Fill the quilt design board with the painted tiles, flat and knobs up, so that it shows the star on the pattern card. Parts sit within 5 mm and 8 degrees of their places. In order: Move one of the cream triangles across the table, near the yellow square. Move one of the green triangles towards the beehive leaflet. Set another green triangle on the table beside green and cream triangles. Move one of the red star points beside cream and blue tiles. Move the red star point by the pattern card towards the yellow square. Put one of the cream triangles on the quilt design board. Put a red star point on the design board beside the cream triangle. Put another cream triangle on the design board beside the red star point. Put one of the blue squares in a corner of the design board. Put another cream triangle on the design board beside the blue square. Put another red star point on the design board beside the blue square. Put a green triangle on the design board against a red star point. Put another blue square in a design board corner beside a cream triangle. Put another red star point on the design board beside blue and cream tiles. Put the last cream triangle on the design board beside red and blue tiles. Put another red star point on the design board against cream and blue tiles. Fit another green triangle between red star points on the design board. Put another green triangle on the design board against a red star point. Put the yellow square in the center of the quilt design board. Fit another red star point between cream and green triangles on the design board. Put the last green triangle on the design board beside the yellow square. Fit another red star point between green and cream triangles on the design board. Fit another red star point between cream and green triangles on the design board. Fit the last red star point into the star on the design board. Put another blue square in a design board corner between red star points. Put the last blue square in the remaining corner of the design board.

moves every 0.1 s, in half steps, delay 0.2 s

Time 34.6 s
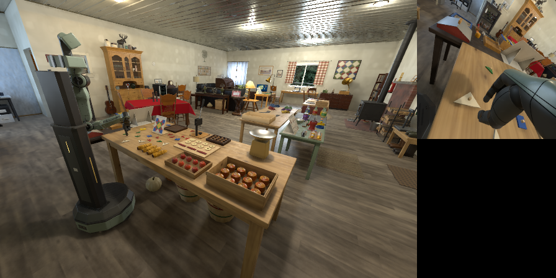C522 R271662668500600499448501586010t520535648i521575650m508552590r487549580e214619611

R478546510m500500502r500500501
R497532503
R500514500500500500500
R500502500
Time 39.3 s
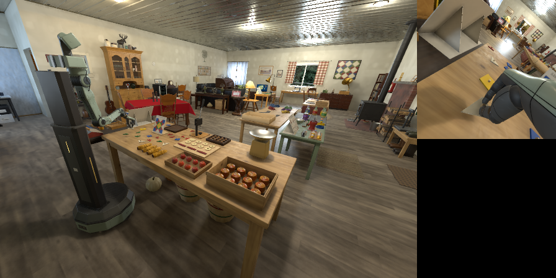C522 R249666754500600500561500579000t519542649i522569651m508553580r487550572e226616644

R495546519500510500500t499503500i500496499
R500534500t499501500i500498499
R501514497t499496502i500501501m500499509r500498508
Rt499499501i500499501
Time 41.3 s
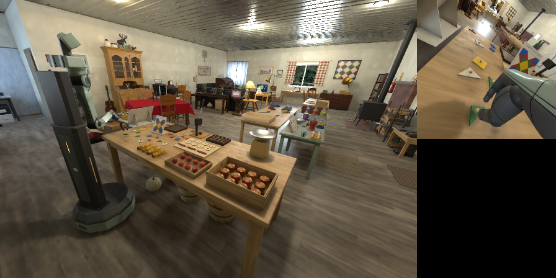C522 R239672730500600500582500557009t519536649i521576650m508552589r487548579e223619623

hold
R502518499
R502534499
R502536499
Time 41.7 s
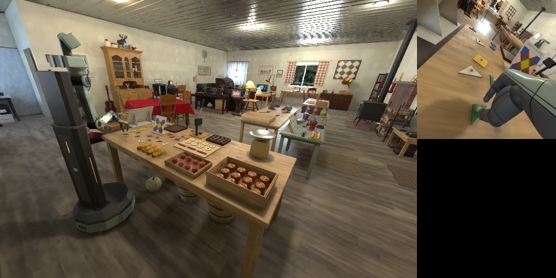C522 R239672730500600500582500557009t519536649i521576650m508552589r487548579e224619623

R500528500
hold
R499504498
hold
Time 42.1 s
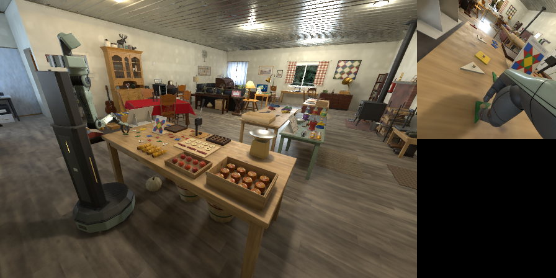C522 R239679730500600500582500557009t519536649i521576650m508552589r487548579e224619623

hold
Rt500504500i500497500
R500502500t500505500i500496500
Rt500505500i500495500
Rt500505500i500495500
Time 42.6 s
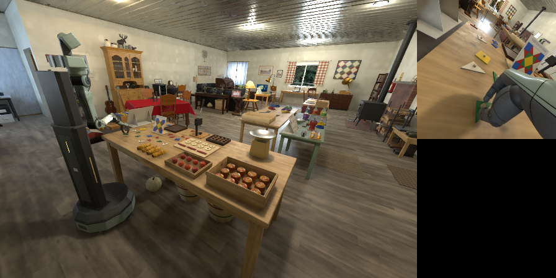C522 R239679730499600500582501557007t519537649i521575650m508552589r487548579e224619623

Rt500505500i500495500
Rt500506500i500499500
Rt500506500
Rt501504499i501495499
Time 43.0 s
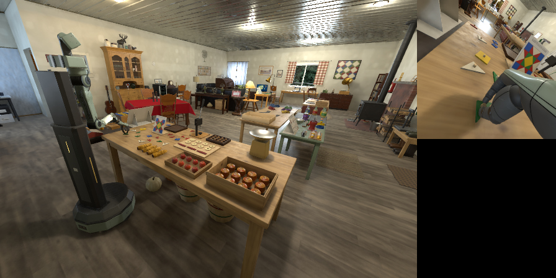C522 R239679730500600500582500557001t519542649i521570651m508552589r487548579e224619623

Rt501506498i501492498m500500497r500501497
Rm500500496r500500496
R500490500t500507498i501492498
R499464498m500500496r500500497
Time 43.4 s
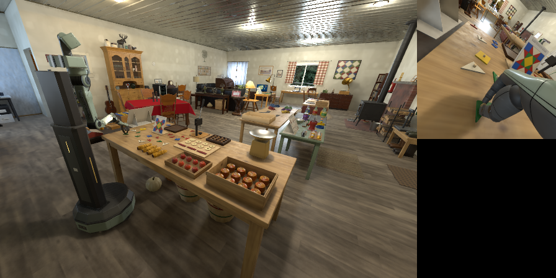C522 R239679730500600500582500557000t519543649i521570651m508552588r487549578e224619623

R501444517500492500500t501507498m500500496r500500497
R505438546500482500500
R509448570500474500500m500501497r500501498
R511470585500468500500
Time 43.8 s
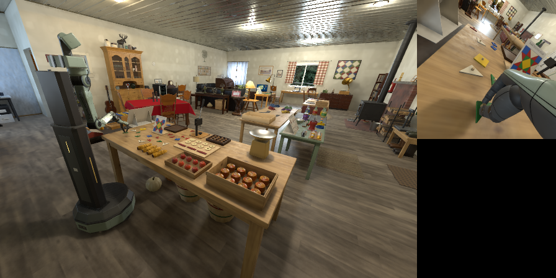C522 R239671732500600500580500560000t519543649i521569651m508552583r487549574e223619626

R510488592500464500500
R510496592500464500500
R510498592502464499500
R510500592503466501500
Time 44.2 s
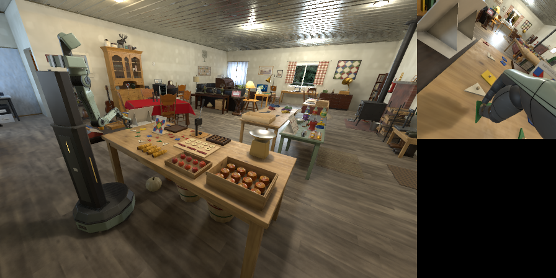C522 R241665751500600499563501578000t519543649i521569651m508553580r487550572e225616642

R510500592503466501500
R510500592503464501500
R510502587503466501500r500501499
R510506583503468501500
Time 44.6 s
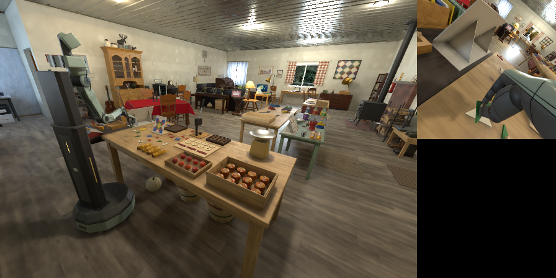C522 R244665771500600499540501592000t519543649i521569651m508553580r487550572e229610659

R507514576502470499500
R505524561503476501500
R504534549503482501500
R503538531503488501500
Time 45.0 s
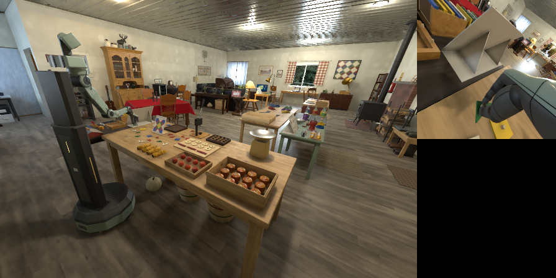C522 R246667789500600499517501599000t519543649i521569651m508553580r487551571e233599676

R502540514
R501534502502498499500
R498518496
hold
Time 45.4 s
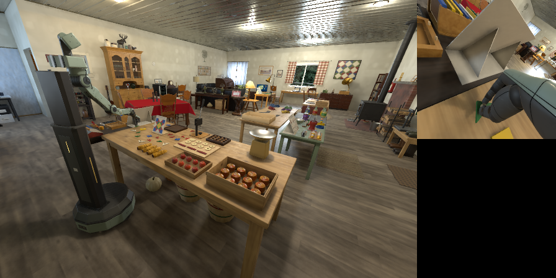C522 R246675795500600499509501600000t519543649i521569651m508553580r487551571e235593683

R499500498
hold
R500504500
R500510500
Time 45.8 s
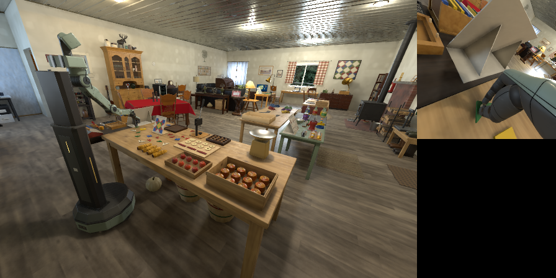C522 R246676795500600500509500600000t519543649i521569651m508553580r487551571e235594683

R500510500
R500508500
R500508500
R500506500
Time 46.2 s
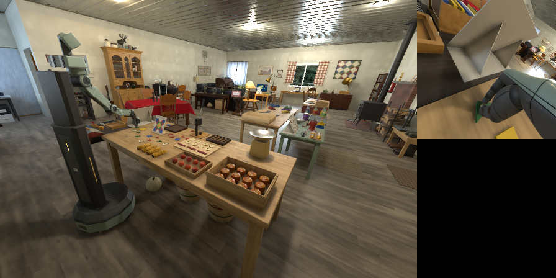C522 R246678795500600500509500600000t519543649i521569651m508553580r487551571e235593684

R500504500
hold
hold
Rt500504499i500497499
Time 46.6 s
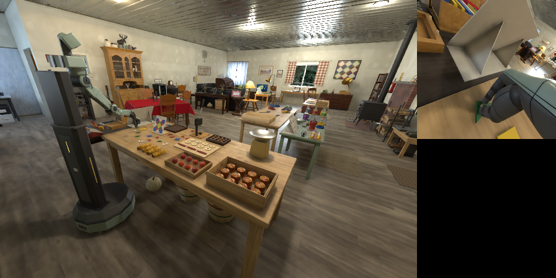C522 R246679795500600500509500600000t519543649i521569651m508553580r487551571e235592684

R500500500t500499500i500499500
Ri500501500
Rt500499500
Rt500499500i500501500
Ri500502500
R500498500t500495500i499506500m500500501
R500494500t501492499i499507499m500500503r500499504
R501472497t500495499i499505499m500501504r500499506
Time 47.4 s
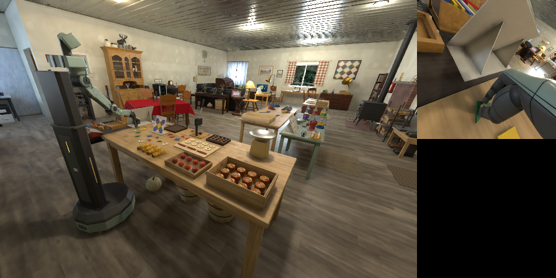C522 R246679795500600500509500600004t519540649i521572651m508553580r487551571e235592684

R504450494500502500500m500501504r500499506
R512448477500506500500t500501500m500500503r500499504
R520460456500510500500m499500503r500499503
R524468446500514500500
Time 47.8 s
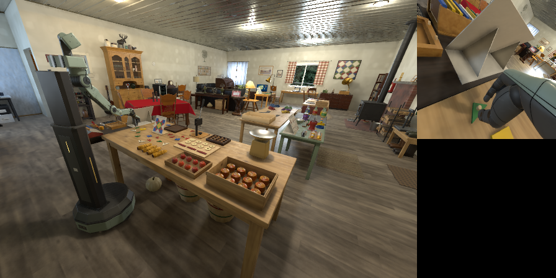C522 R247670792500600500511500599012t519535648i521577650m508554585r487549578e235597678

R533476431498518501500i500499500m500500502
R540486412498520501500
R544494402498522501500m500499502
R548498400497524499500
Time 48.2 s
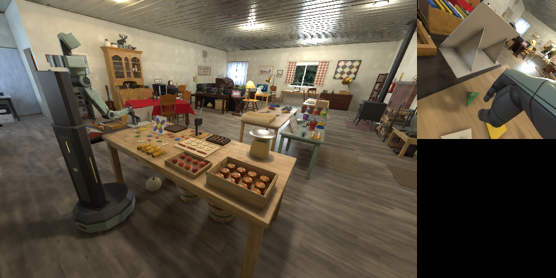C522 R254665777500600501524499597011t519535649i521577650m508554588r487548580e234608662

R548502400497524499500
R546504401498524501500
R546502401498524501500m500500501
R546502401497524499500
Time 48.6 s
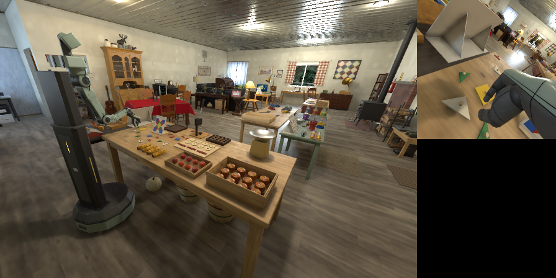C522 R264665755499600501541500591010t519535649i521576650m508553589r487548580e232616643

R546502401497524499500
R546502401497524499500
R546502401497524499500
R546506401497524499500
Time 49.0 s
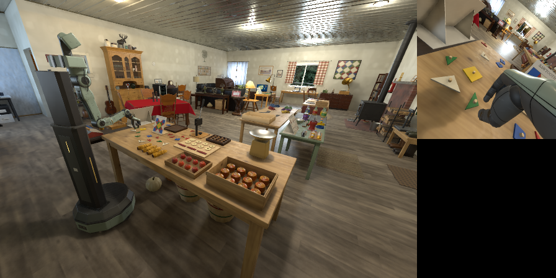C522 R274664734500600501557500582010t519535649i521576650m508553590r487548580e229619627

R543510409497522499500
R537516420499520498500
R524528450499514498500
R511538480
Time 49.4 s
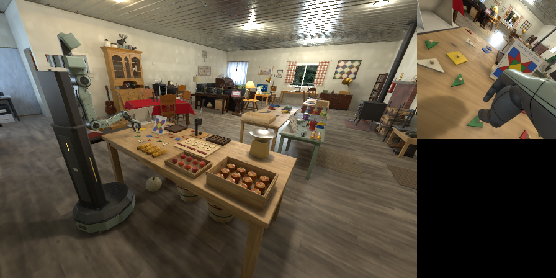C522 R283666714500600501569500572010t519535649i521576650m508553590r487548580e223620614

R503528497
R500512500
hold
hold
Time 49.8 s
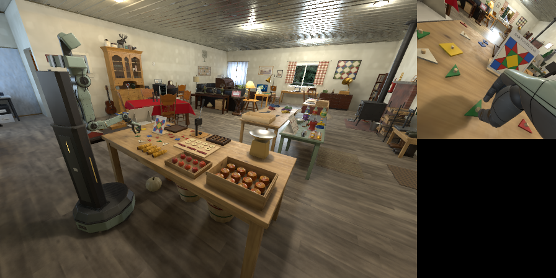C522 R284672712500600500571500570010t519535649i521576650m508553590r487548580e222620613

R500518500
R502534499
R502534499
R500528500
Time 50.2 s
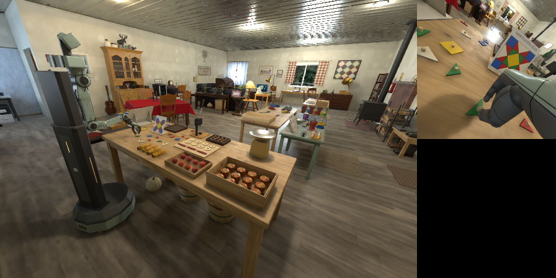C522 R285675711500600500571500570010t519535649i521576650m508553590r487548580e222620613

hold
R500504500
hold
hold
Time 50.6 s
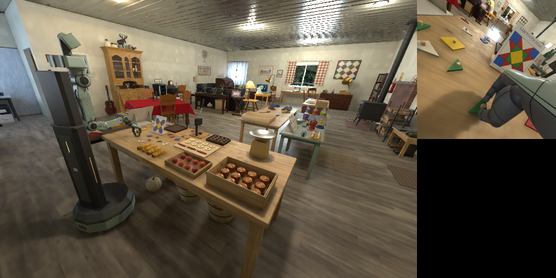C522 R285679711500600500571500570010t519535649i521576650m508553590r487548580e222620613

Rt500502500i500499500
Rt500505500i500496500
hold
Rt500505500i501496500
Rt500504500i501495500
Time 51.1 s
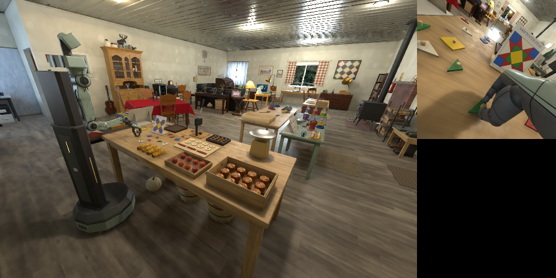C522 R285679711500600500571500570005t519539649i521574650m508553590r487548580e222620613

Rt500504500
Rt500499500i500495500
Rt500501500i500499500
Rt500506498i500496498m500500498r500500498
